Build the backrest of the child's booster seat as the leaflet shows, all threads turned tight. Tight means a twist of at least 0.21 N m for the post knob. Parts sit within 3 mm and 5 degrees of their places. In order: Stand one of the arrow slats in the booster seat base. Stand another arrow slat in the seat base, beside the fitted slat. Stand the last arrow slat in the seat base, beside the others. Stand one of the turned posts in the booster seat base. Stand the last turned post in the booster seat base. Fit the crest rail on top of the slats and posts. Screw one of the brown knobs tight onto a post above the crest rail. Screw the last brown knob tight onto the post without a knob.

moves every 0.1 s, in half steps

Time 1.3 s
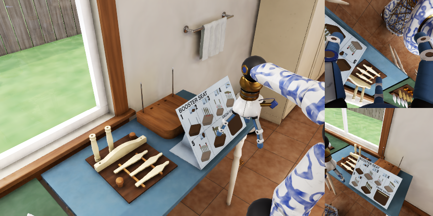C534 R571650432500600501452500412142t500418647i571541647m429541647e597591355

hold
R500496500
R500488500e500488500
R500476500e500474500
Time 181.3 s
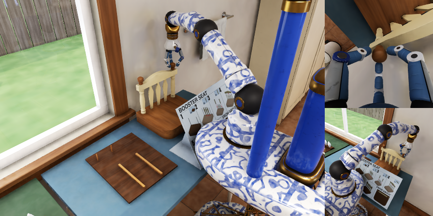C534 R513651589500600501402500518036t500474647i523513647m477513647e545584513

R498500499499392497500
R500500500499392497500
R500500500500390500500
R502498501500390500500
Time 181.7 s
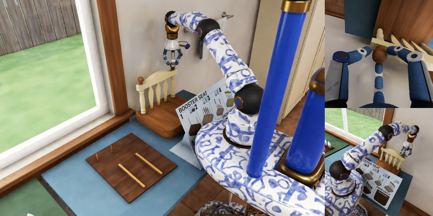C534 R513650589500600502421501439036t500474647i523513647m477513647e548584515

R500500500498392499500
R500502500498392499500
R500500500500396500500
R501498498500410500500
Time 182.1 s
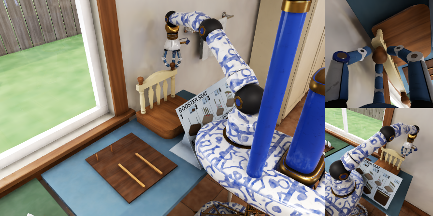C534 R513651589500600501488501401036t500474647i523513647m477513647e550584516

R500500500500430500500
R500500500500462500500
R500498500500488500500
hold
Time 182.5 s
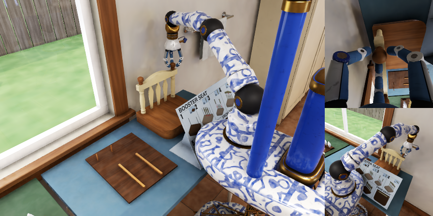C534 R513650589500600501513501401036t500474647i523513647m477513647e551584516

hold
R500500500500502500500t500503500i497498500m502499500
R500500500500506500500t500505500i495497500m504497500
R500500500500520500500t500505500m504497500
R500500500500534500500t500505500i495497500m504497500
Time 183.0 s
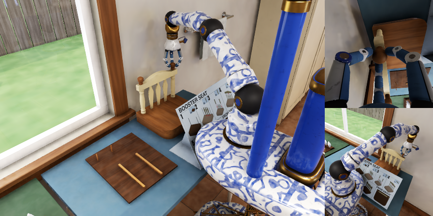C534 R513651589500600501506501400029t500478647i520511647m480511647e551585516

R500498500500554500500t500502499i496498498m503499499
R500500500502572501500t500505497i491496495m507496496
R500500500502590501500t500508495i486494492m512492493
R500498500500602500500t500510495i483493492m514491492
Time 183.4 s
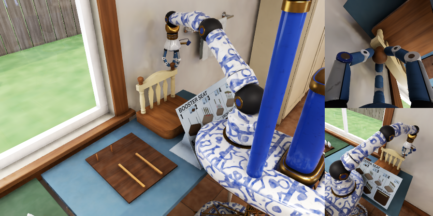C534 R513651589500600502454502411025t500481645i520509646m482511646e550584515

R500498500500608500500t500510496i482493492m515491493
R500498500502608501500i482494492m514491493
R500496500502608501500
R499498502502608501500
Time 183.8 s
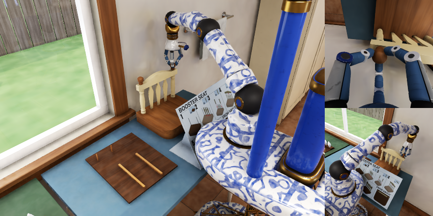C534 R514651589501600501404501473025t500481646i520509646m482511646e547584514

R499498502502608501500
R499496502501608503500
R499496504501610503500
R499496504502610501500
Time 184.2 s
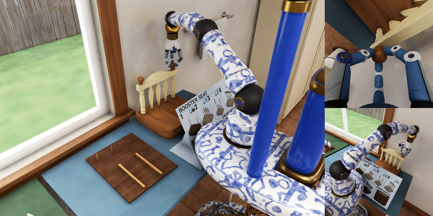C534 R514651588500600501415500553024t500481646i520508646m482510646e544584513

R499498504502608501500t500511495i481496492
R499498504502608501500
R501496504502608501500e483508494
R501496504501608503500
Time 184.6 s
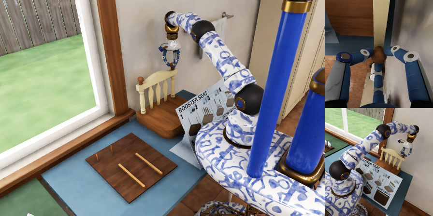C534 R513651588501600501481499598024t500480646i519508646m482509646e541585512

R501496504502608501500
R501496503502610501500
R501496503504610501500
R503496503502608501500
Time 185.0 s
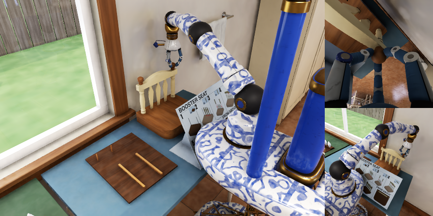C534 R513651588500600501560499580024t500480646i518509646m481509646e539586511

R503496503502608501500
R503496503502608501500i484496493m516494492
R503496503502610501500
R503496503502610501500
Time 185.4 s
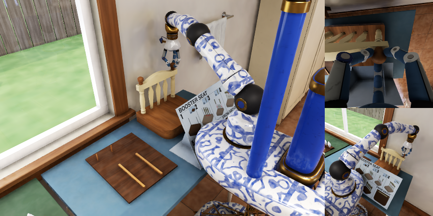C534 R513651589500600501600500510024t500480646i517510646m480509646e537587510

R504496501502608501500
R504496501502608501500i485494493m518494492
R502496501502608501500
R502496501500606500500
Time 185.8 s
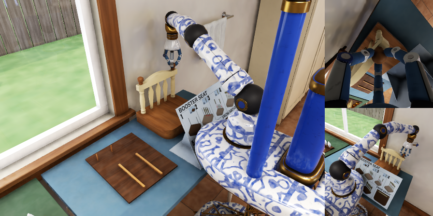C534 R513651589500600502575501434024t500481646i518510646m480510646e534588509

R502496501500590500500
R502496501502570501500
R502496501502540501500t500509496i484493492m518493491
Rt500507497i487494493m515494493
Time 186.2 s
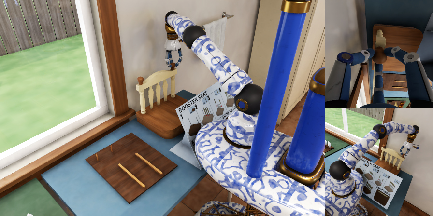C534 R513651589500600502531502405024t500482645i518510647m481511646e533589509

Rt500505498i489496495m513495494
Rt500506497i487495493m514494493
Rt500505498i489495495m512495495
R503496499500498500500t500502499i496498498m504498498
R503496499500494500500t500499500i501500500m499500500
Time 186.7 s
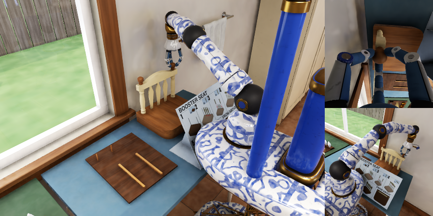C534 R513651589500600502531502405025t500481646i518511647m480511647e533589509

R500498500498482499500t500499500i501501500m499501500
R500498500498466499500t500498500i502501500m499501500
R501500498500446500500t500498500i502501500m499502500
R501500498501428498500t500497500i503502500m498502500
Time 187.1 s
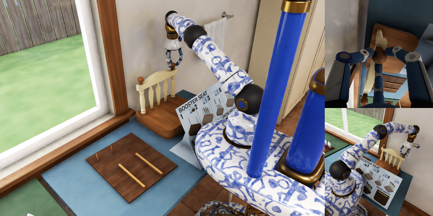C534 R513651589500600501554501416030t500479646i520512647m478512647e534588509

R500500500499412497500e503502499
R499500502498400499500t500498500i502501500m500500499
R500500500498394499500t500497500
R503498499500394500500
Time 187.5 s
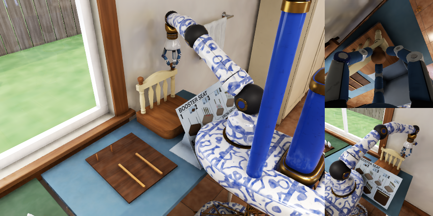C534 R513651589500600501597500474034t500476646i522513647m477513646e535588510

R500500500500394500500t500498501
R500502500498392499500m499500501
R500500500499394497500t500499501
R501498498501394498500t500499500
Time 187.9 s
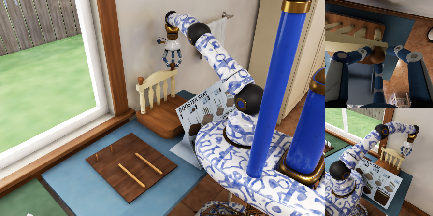C534 R513651589500600501585499553036t500474647i523513647m477513647e538587511

R501498498500394500500
R500500500498394499500
R500500500498392499500
R500500500498392499500
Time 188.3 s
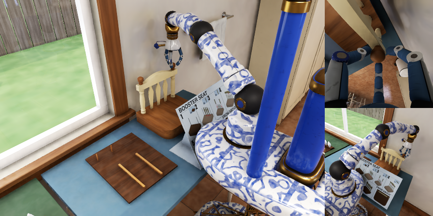C534 R513651589500600501520499598037t500473647i523513647m477513647e541585511

R500500500499394497500
R502500501499394497500
R500500500498394499500
R500498500498394499500
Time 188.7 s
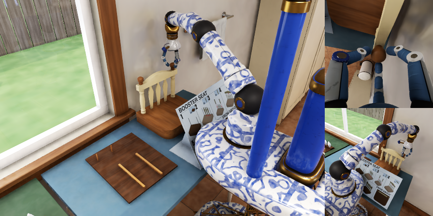C534 R513651589500600501442499582037t500473647i523513647m477513647e543585513

R500500500500394500500
R501500498500394500500
R501500498498394499500
R500500500498394499500
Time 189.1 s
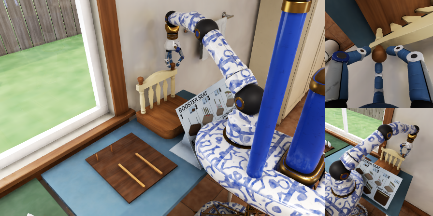C534 R513651589500600501401500514037t500473647i523513647m477513647e546584514

R500500500500392500500e503498503
R500500500500394500500
R498500499501394498500
R500500500501396498500
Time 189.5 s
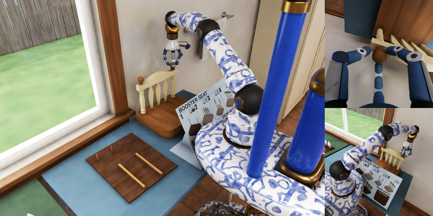C534 R513651589500600502422501438037t500473647i523513647m477513647e547584515

R500500500498410499500
R500500500498432499500
R500500500500462500500
hold
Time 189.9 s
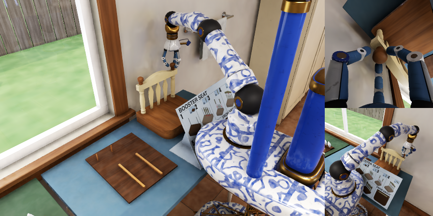C534 R513651589500600501463501407037t500473647i523513647m477513647e549585515

hold
R500500500500500500500
hold
Rt500503500i497499500m503499500
R500500500500502500500t500509500i495497500m505498500
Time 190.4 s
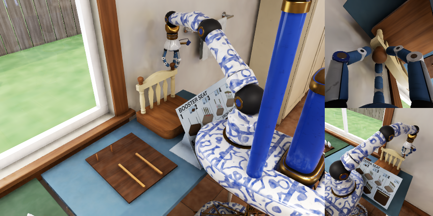C534 R513651589500600501464501407034t500475647i522513647m478513647e549584515

R500500500500508500500t500510500m505497500
R500500500500520500500t500505500i495497500m505497500
R500500500500534500500i498499499m502499499
R500500500500552500500t500510495i486493493m513493493
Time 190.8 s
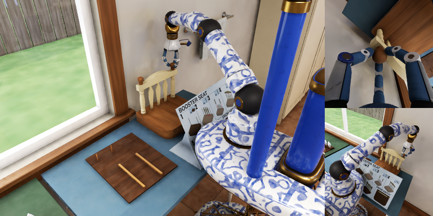C534 R513651589500600501446501416027t500480647i520511647m481511647e549585515

R500500500502570501500t500520490i475487485m523486486
R500498500502586501500t500526485i468483478m530482479
R500498500500596500500
R498498499499600502500
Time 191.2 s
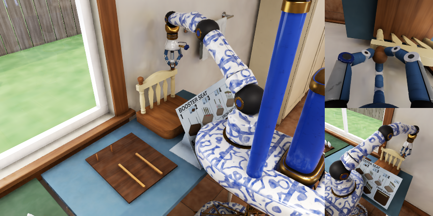C534 R514651589501600501405501468023t500482646i519510646m483511646e547585514

R498498499502600501500m528482480
R498498499502600501500i468484478
R497498501502600501500
R499498502502600501500
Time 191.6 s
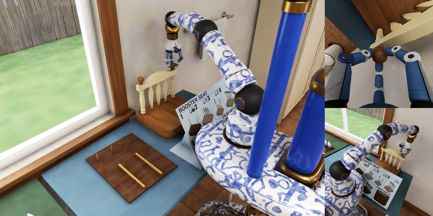C534 R514651588501600501409500542023t500482646i519510646m483510646e544585513

R497496503502600501500
R497496503501600503500
R499496504501598503500
R499496502502598501500
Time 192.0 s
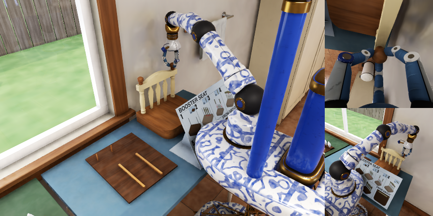C534 R513651588500600500463500593023t500482646i519509646m483510646e542585513

R501496503502598501500
R501496504502592501500
R501496504502582501500
R501496504503568499500
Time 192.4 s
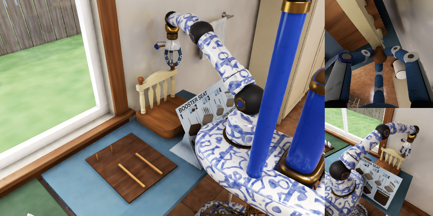C534 R513651588500600500528500596023t500482646i519509646m483510646e540586512

R502496505503558499500i468486479m528482480
R502496505502554501500
R503496503502552501500
R503496503502552501500
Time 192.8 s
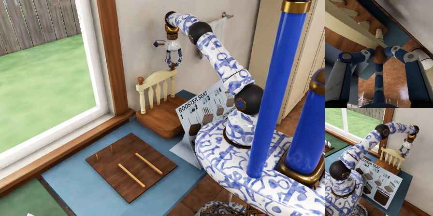C534 R513651588500600500564500577023t500482646i519509646m483511646e539586511

R502496505503550499500
R500500500500500500500
Ri467487479m527480480
hold
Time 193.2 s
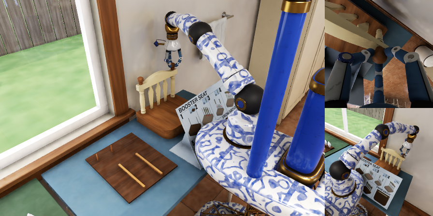C534 R513651588499600500568500574023t500482646i518510646m482510646e539586511

hold
hold
hold
R502500501500508500500
R502504501500520500500
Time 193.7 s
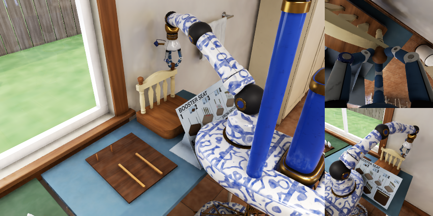C534 R513651588499600500571500571023t500482646i518510646m483510646e539586511

R502506501500526500500
R502508501500528500500
R502508501500530500500
R502508501501530498500
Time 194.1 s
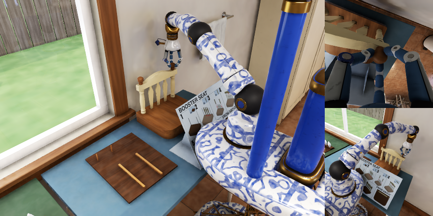C534 R513651588499600501584500555023t500482646i520508646m484512646e538586511

R502508501501524498500t501524486i466489479m525479481
R502506501498516499500
R502506501498512499500
R502506501500512500500t501524486i465490478m525477480
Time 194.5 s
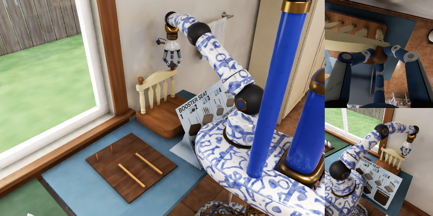C534 R513651588499600501589500545023t500482646i520508646m484512646e538587510

R502508501500512500500
R504506501500512500500
R504506501498512499500
R500500500500500500500t501524486i464491478m524476480
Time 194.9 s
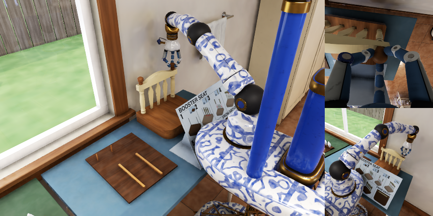C534 R513651588499600500592501539023t500482646i520508646m484512646e538587510

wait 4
Rt501521489i468491482m522479484
Rt500509496i486496494m510491495
Rt500499500i500500501m500500501
Rt500499500i501501500m499500500
Rt500499500i501501500m498500500
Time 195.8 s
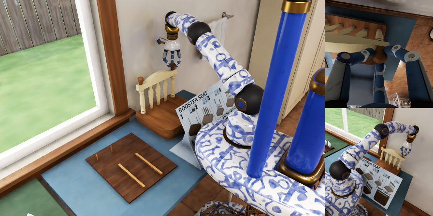C534 R513651588499600501591501541027t500480646i522509647m482513647e538586510

R499502502500500500500t500499499i501502499m498501499
Rt500495499i502503499m496502499
Rt500488500i507506500m490504500
Rt500483500i512508500m486506500
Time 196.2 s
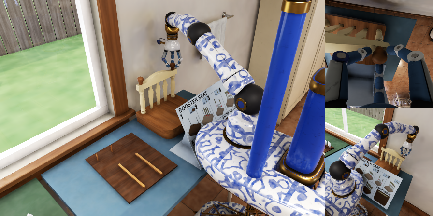C534 R513652588499600501591501541041t500472646i526513646m476515646e538586510

Rt500487501i509507501
Ri505504500
hold
hold
hold
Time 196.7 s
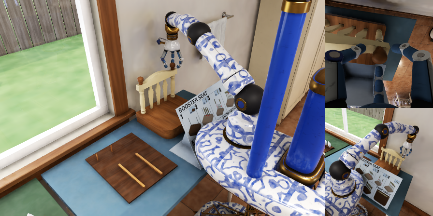C534 R513652588499600501591501541060t500462647i533518647m467519646e538586510

R501496498
R501478498
R501456498
R508440484
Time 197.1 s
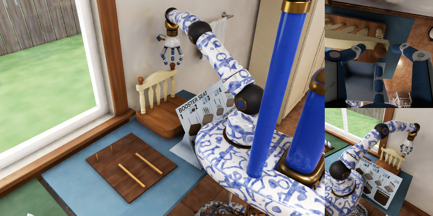C534 R513645588499600501591500541060t500462647i533519647m467519646e538585510

R517430464
R527430442
R535440427
R537450426
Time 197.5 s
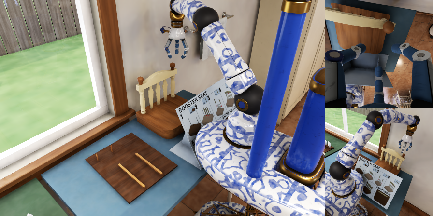C534 R519631574499600501591501541060t500462647i533519647m467519646e541569497

R534454429
R526464446
R518474462
R509486480
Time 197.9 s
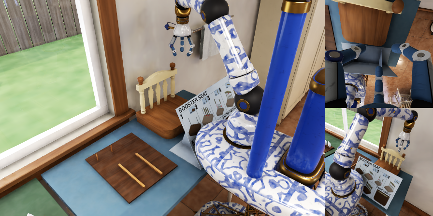C534 R524624564499600501591501541060t500462647i533519647m467519646e547558485

hold
R500500500
hold
hold
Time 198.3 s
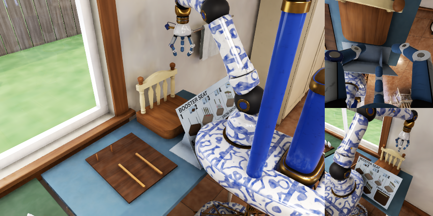C534 R524624563499600501591500541060t500462647i533519647m467519646e547558485

hold
hold
hold
hold
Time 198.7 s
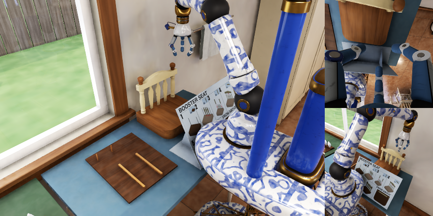C534 R524624563499600501591500541060t500462647i533519647m467519646e547558485

hold
hold
hold
hold
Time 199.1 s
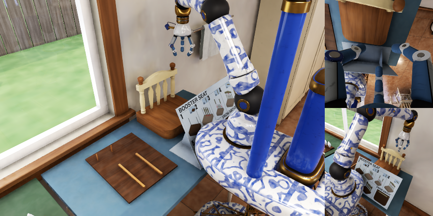C534 R524624563499600501591500541060t500462647i533519647m467519646e547558485

done
